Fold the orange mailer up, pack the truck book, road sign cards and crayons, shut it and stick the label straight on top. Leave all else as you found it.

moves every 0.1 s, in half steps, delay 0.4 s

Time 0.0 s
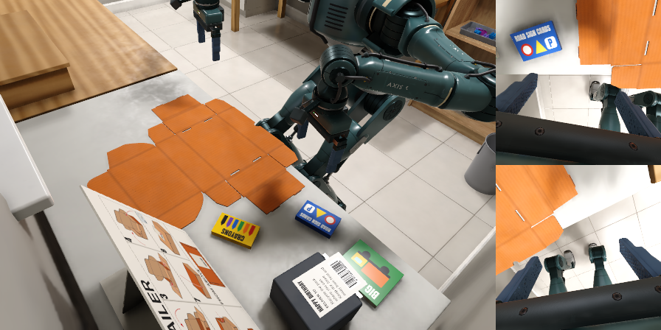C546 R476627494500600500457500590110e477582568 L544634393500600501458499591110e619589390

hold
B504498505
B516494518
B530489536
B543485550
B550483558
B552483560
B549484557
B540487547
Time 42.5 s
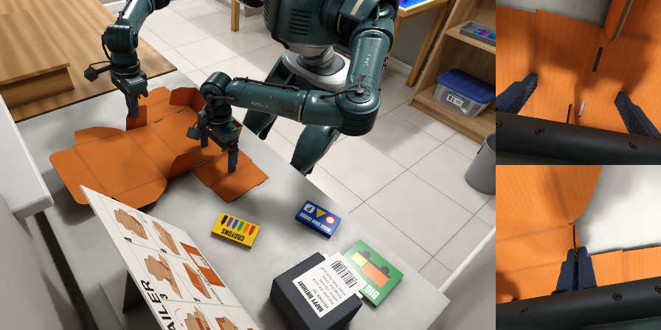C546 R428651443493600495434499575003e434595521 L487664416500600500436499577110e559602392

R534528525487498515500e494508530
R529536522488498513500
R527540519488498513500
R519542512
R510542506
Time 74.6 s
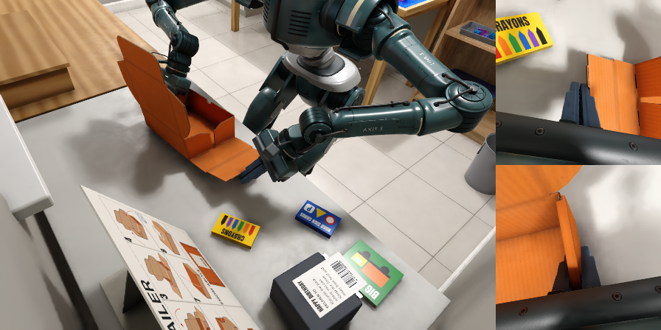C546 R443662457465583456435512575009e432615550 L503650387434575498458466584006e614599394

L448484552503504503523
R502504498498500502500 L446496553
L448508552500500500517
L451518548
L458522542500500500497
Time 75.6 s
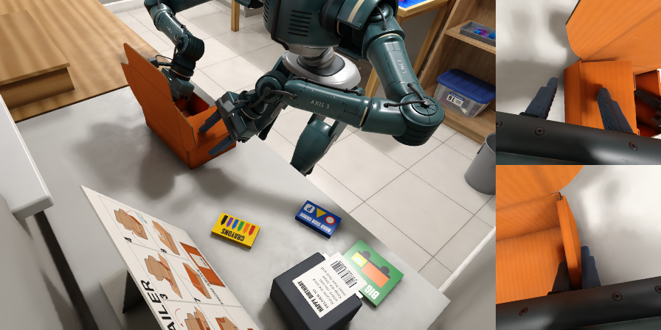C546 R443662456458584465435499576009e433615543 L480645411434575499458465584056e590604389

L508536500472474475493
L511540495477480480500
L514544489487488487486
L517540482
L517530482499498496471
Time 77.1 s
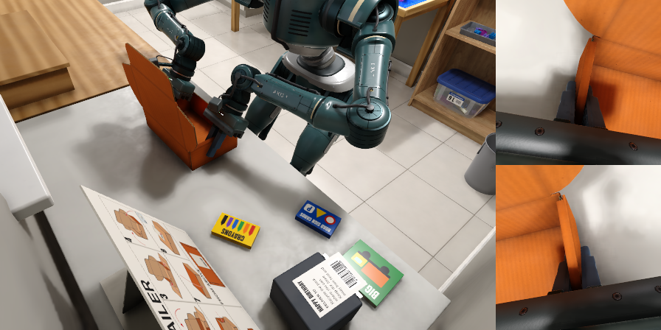C546 R444662456459584465435499576009e433615542 L481658414457582464435499576010e567610391

R496518501 L500528500502498498500
R496524501 L500534500
R496530501 L500538500
R496536501 L500540500
R496542501 L500542500
R496544501 L500542500
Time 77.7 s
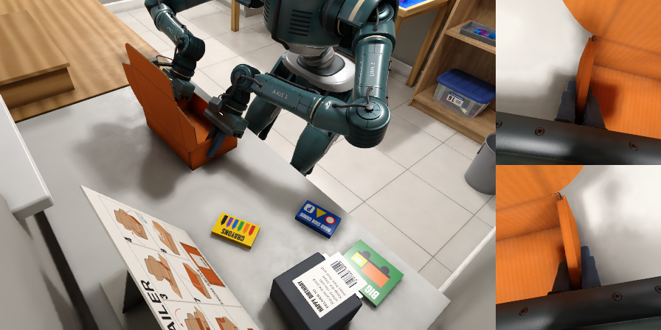C546 R444662456459584465435499576009e433615542 L481658414457582463435500576009e566610391

R496546501 L500542500
L500542500
L500538500
R496548501 L500540500
L500542500
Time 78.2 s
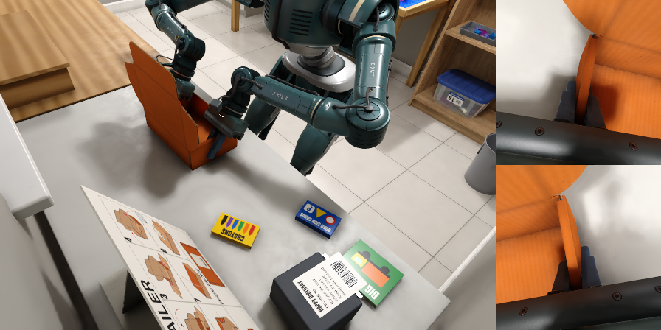C546 R444662456458584464435500576009e433616542 L481660414456582463435500576010e566611392

hold
hold
hold
hold
hold
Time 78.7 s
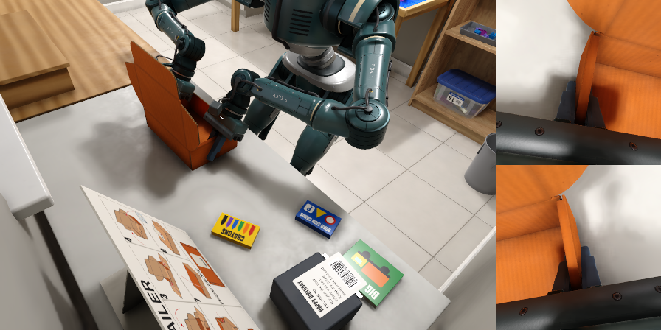C546 R444662456458584464435500576009e433616542 L481661414457582463435500576009e566612392

hold
L500522500502500498516
R496546501 L500500500500500500500
R498536500 L500458500
R498526500 L499414496498500502540
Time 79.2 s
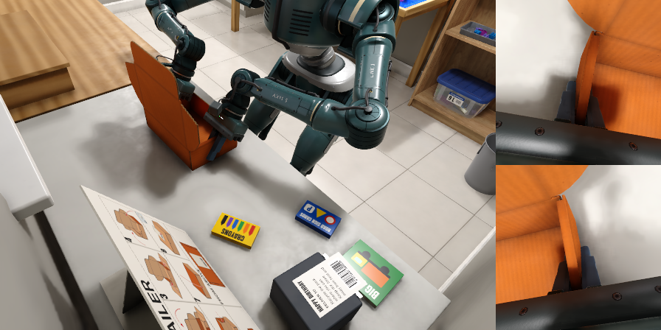C546 R444662456458584464435500576009e433616542 L481661414457582463435500576009e566612392

R498516500500500500500 L506398490500496500540e499448488
R496506501 L520408479504490499540e513450487
R479504496 L553444452512476499540e552466486
R459504493 L586482426518460500540e588482489
R451504490498498502500 L602500414520452500540e607486493
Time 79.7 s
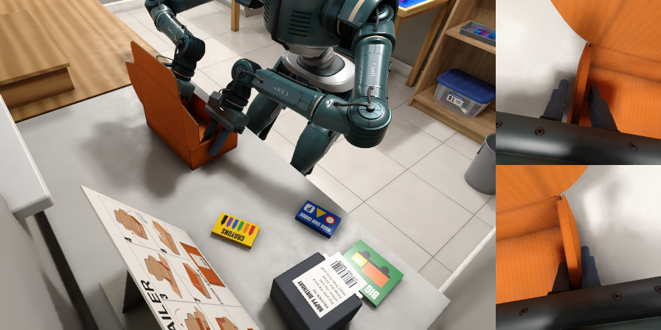C546 R444662456458584464435500576009e433616542 L481652414457582463435500576034e566608391

R449504491 L604504414522450497540
R449504491 L602502412522450497500
R453504490496498501500 L602502412522450497500
R470504494 L600502415522448499500
R487504499498500502500 L598502415522448499500
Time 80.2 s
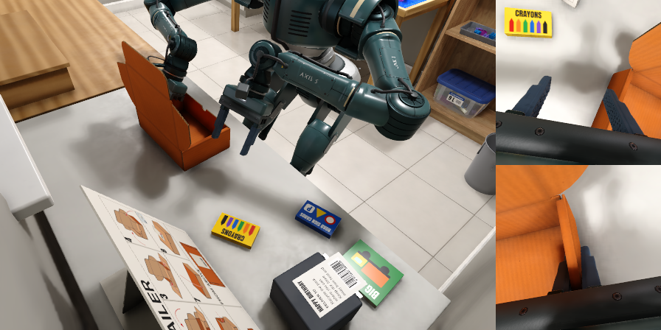C546 R437662455459584465434499575009e432615544 L498639399467587462417493555079e583600388

L600502415522448497500
L600502415522448497500
L598502417522450499500
L598502417522452499500
L598502417522452497500
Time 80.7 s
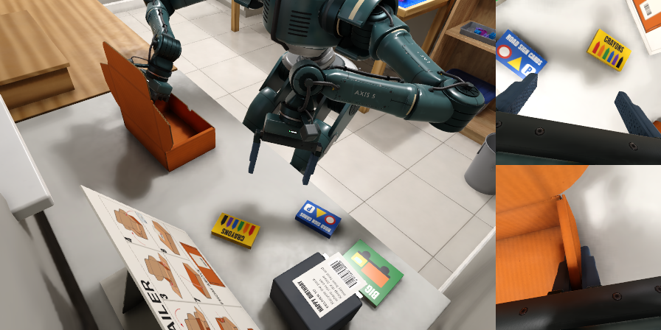C546 R428662453460584464433500575009e432613545 L525639375485595471401487507110e608596392

L597502419520454498500e506490501
L597502419520454498500e498492498
L590500423518458498500
L555502453510476498500
L517502486502492500500
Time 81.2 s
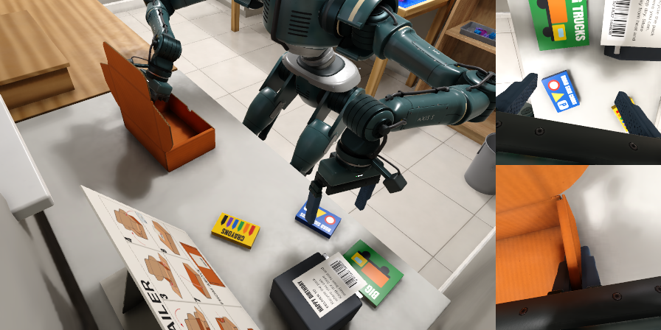C546 R428662453459584465434499575009e432613545 L552639352497599488409492459110e618594396

hold
hold
hold
hold
L498502498
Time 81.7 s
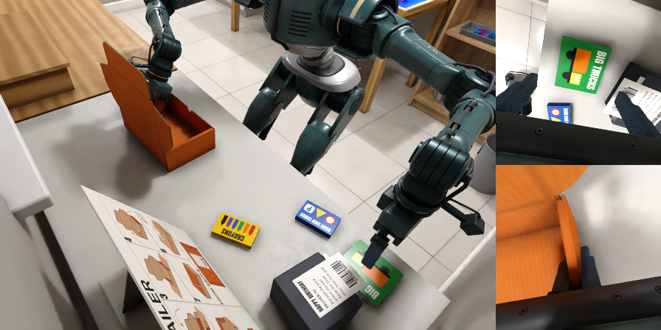C546 R428662453459584465434499575009e432613545 L570639336500600501425500434110e617593395

hold
L498500498
L498500498
hold
hold
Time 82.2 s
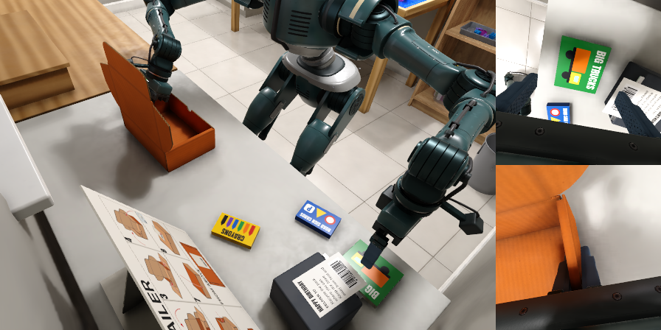C546 R428662453459584465434499575009e432613545 L570639336500600500425500434110e617593395

L521518473
L536536451
L528556461
L511568485
L503576497
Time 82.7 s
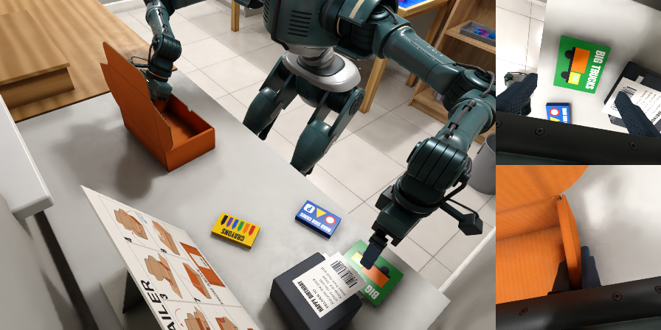C546 R428662453460584465434500575009e432613545 L570639336500600500425500434110e616593395

L500574498
L500556500
L500534500
L500518500
L498510500
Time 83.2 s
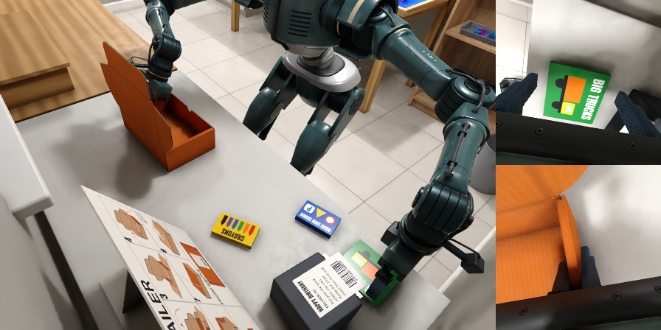C546 R428662453460584465434499575009e432613545 L575656329500600500425500434110e613597394

hold
L500502500
L500500500500500500484
hold
hold
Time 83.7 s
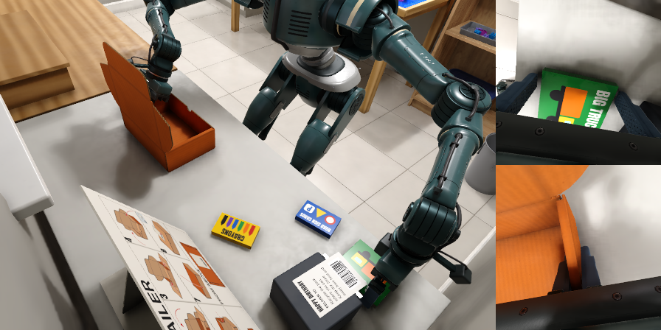C546 R428662453460584465434499575009e432613545 L575664329500600500425500434110e613599394

hold
hold
L500500498500500500492
hold
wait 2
L506468509500500500490
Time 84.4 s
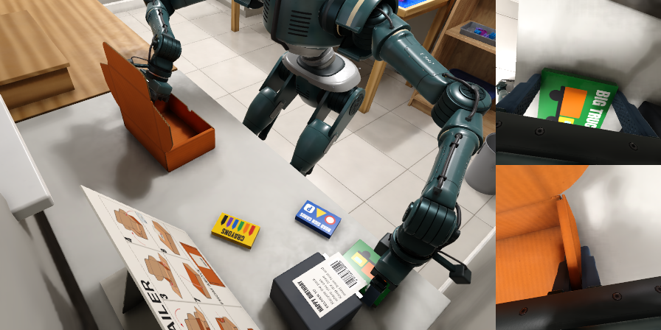C546 R428662453460584465434499575009e432613545 L575664329500600500425500434099e613599394

L513434520
L512410528
L502406536500504500500
L468424552502516500500
L432450564502528500500
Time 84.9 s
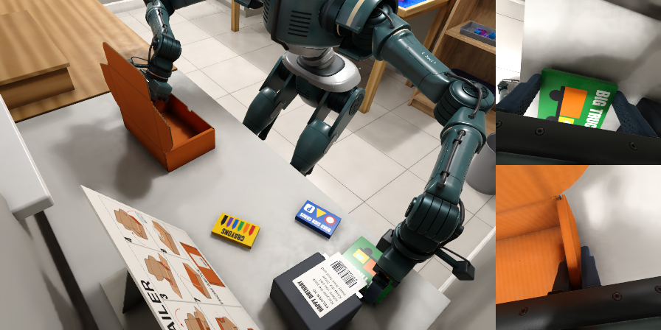C546 R428662453460584465433499575009e432613545 L576659330500600500425500434099e614598394

L407476570502536500500e488498492
L395490572502542500500e474500485
L391496573500544500500
L391498571500544500500
L393500571502544500500
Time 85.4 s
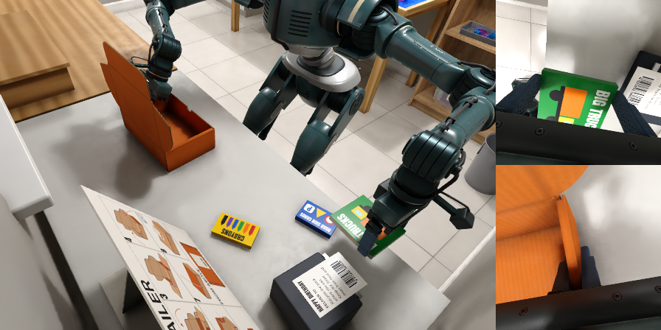C546 R428662453460584465434499575009e432613545 L568640343500600499416500446099e621593397

L395500570502544500500
L393498573500544502500
L395498572500542502500
L393498571502542500500e413506484
L393498571502544500500
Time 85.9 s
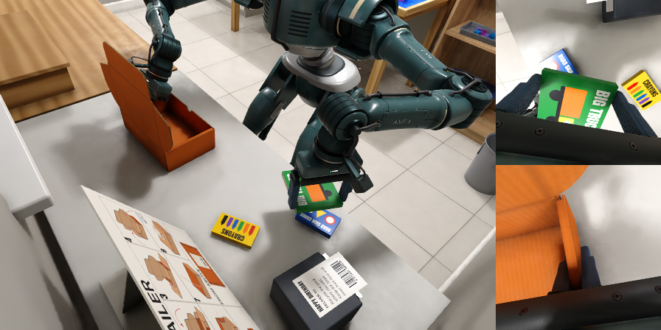C546 R428662453459584465434499575009e432613545 L539639363501600500401501484099e609595392

L393498573500544500500
L395500572500540500500
L395498570500538502500
L397498572500536502500e401498518
L405502570500530500500e405492523
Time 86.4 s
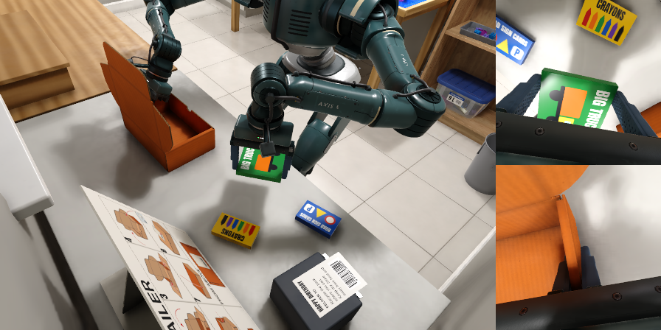C546 R428662453459584465434499575009e432613545 L510638384501600500403501526099e586598387

L410504567500524500500
L412506566500520502500
L412504566500520502500
L413506568500520500500
L413506568500518500500
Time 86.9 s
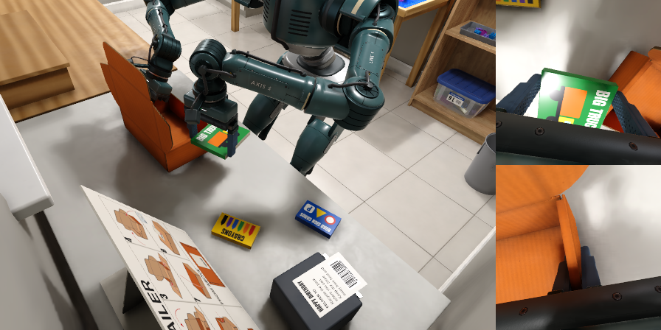C546 R428662453460584465434499575009e432613545 L483639403501600500417501555099e558598391

L413506568500518502500
L418506563500518502500
L449504538500512500500
L482500512
hold
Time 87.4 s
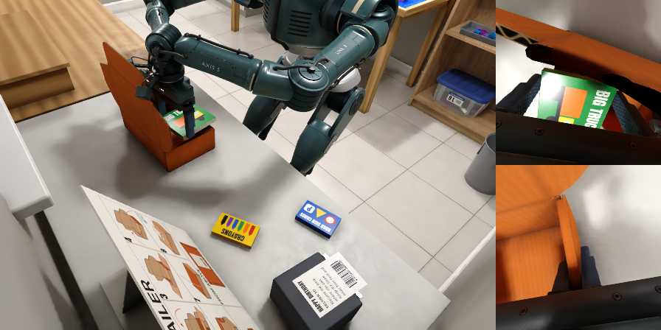C546 R428662453460584465434499575009e432613545 L459640422501600500428501570099e534597404

hold
hold
hold
L502500500
hold
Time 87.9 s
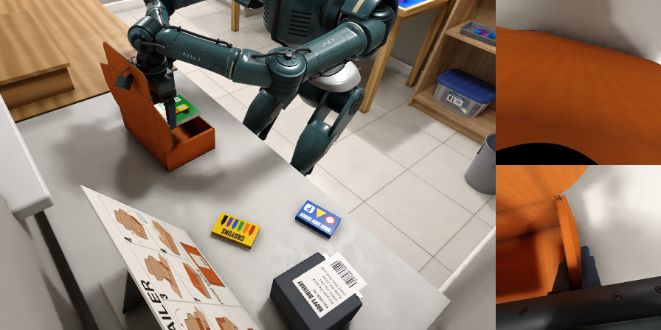C546 R428662453460584465434499575009e432613545 L450640429500600499434501575099e523596415

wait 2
L500538500e505510497
L500574498e508530498
L500588498
L500584500
L500562500
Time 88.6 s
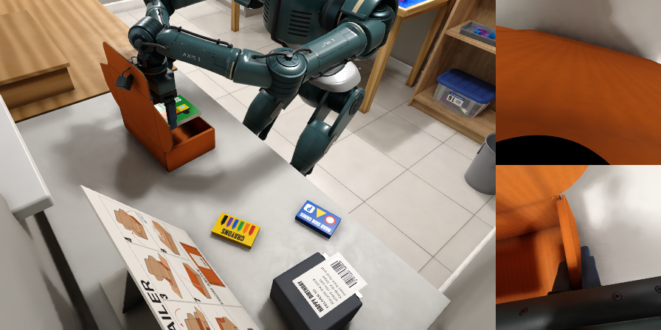C546 R428662453459584465434499575009e432613545 L450641429500600500434500575099e523596414

L500534500
L500514500
L500506500500500500511
hold
hold
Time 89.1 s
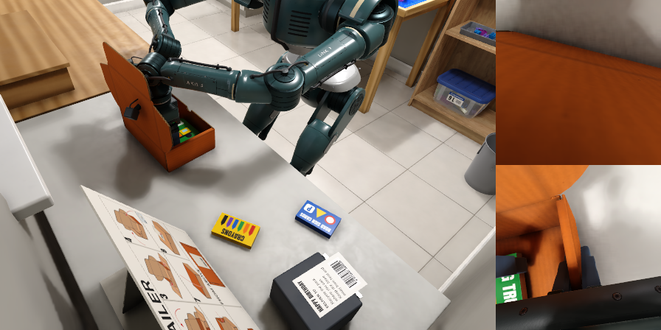C546 R428662453460584465434499575009e432613545 L450661428500600500434500575099e524605415

hold
hold
hold
hold
hold
L503456503
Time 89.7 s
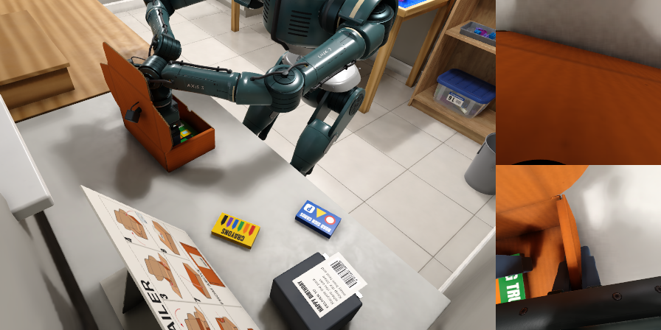C546 R428662453460584465434499575009e432613545 L450663428500600500434500575110e525607415

L508414507
L517398502e511452477
L533412493502498500500e522460469
L563444468500496500500e555478445
L592480443500494500500
L608500431502492500500
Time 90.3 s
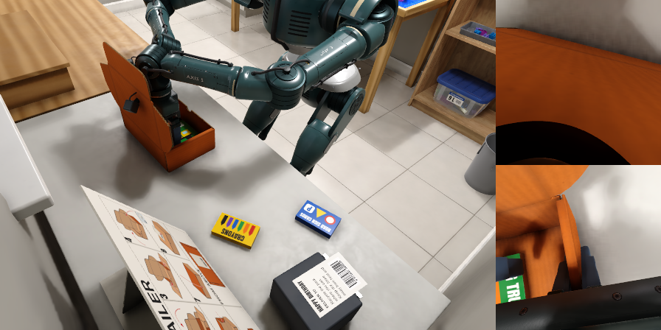C546 R428662453459584465434499575009e432613545 L451653429500600500434500575110e525603414

L610504431502492498500
L610506431500492498500
L610506431500492498500
L610506431500494498500e616500468
L610506431500494498500e620496478
